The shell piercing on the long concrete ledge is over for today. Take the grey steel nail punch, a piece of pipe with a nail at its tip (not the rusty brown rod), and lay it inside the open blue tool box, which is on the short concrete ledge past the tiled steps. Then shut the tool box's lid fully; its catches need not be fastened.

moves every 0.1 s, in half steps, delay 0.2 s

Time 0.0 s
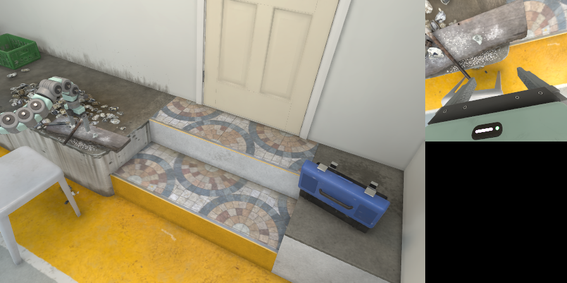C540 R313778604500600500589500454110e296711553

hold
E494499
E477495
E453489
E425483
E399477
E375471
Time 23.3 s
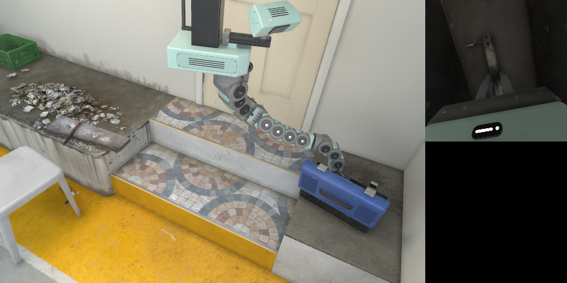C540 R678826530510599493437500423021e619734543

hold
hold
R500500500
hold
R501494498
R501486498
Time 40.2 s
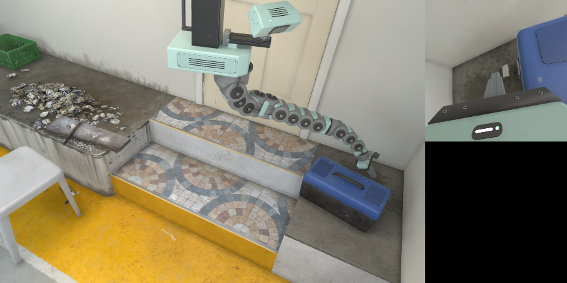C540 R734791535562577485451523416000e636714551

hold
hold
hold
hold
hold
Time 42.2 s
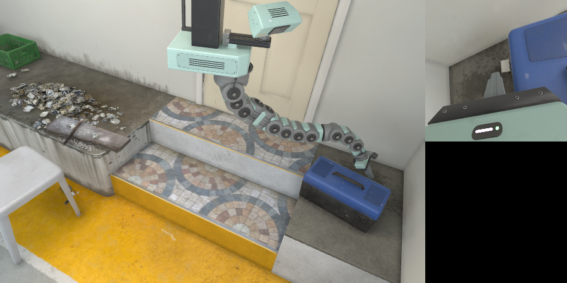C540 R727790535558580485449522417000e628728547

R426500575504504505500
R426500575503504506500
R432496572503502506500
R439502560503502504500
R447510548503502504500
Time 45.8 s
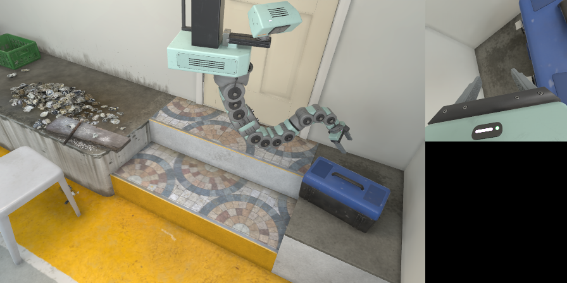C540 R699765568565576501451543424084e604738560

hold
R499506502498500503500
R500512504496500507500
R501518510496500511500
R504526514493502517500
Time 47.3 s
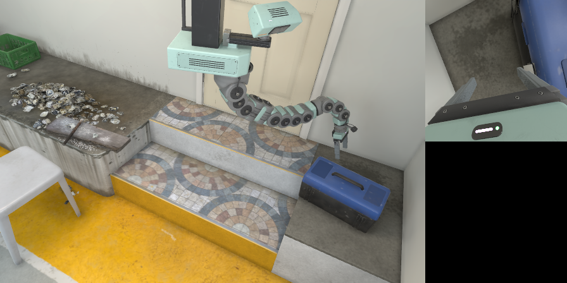C540 R700787577526595481438501421110e627718577

R491524488
R488508484
R488498484
R490498485
R493498492
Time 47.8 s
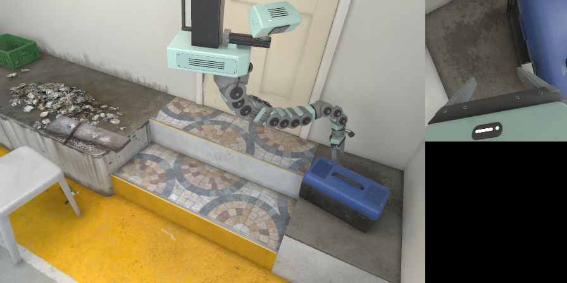C540 R697794574524595481438500421110e626722576

R495500493
hold
R497502496
hold
R500500500
R506498506
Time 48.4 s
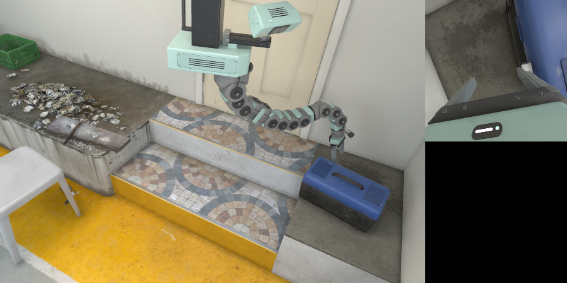C540 R696793573525595481438500421110e624724574

R511486513501500498500
R513460517503500490500
R510436515507502483500
R502422505508502477500
R501412498509502473500
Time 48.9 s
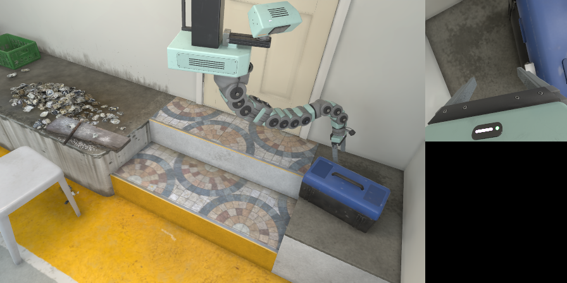C540 R699789575528594482438503421110e625722576

R496418495510502474500
R497426494509502475500
R497448494505502482500
R497466496503502490500
R500484500
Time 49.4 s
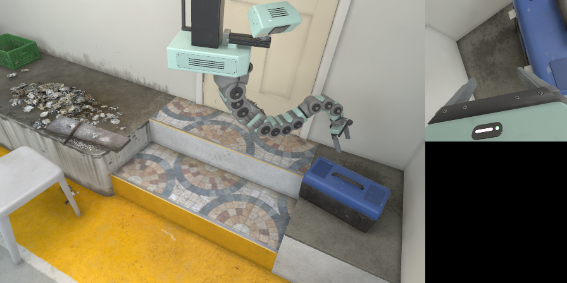C540 R698768575548587489440523424110e615727572

R501496498501500498500
hold
hold
hold
hold
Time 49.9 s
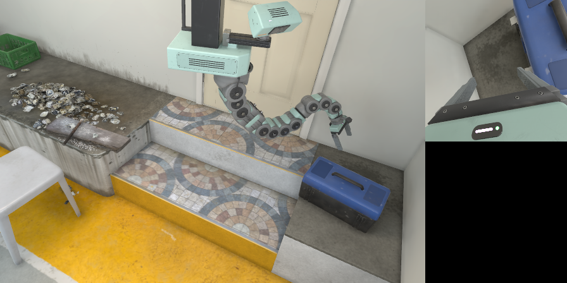C540 R698764575552585490441528424110e613727571

hold
R500500500
hold
hold
hold
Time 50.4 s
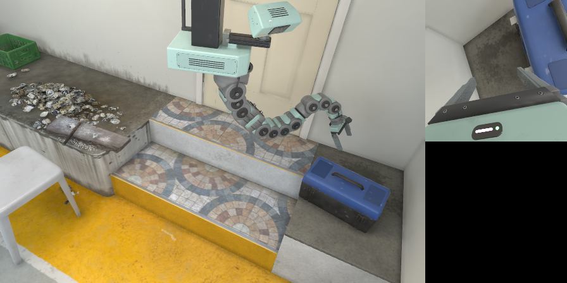C540 R698764575552585490441528424110e613727571

hold
hold
hold
hold
hold
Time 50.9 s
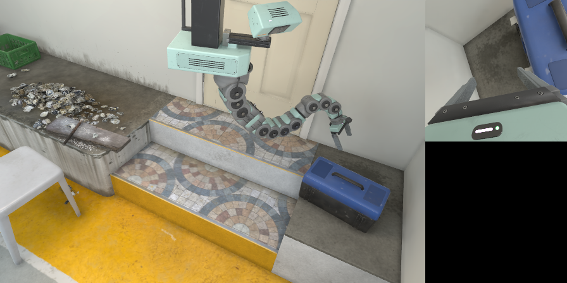C540 R698764575552585490441528424110e613727571

done
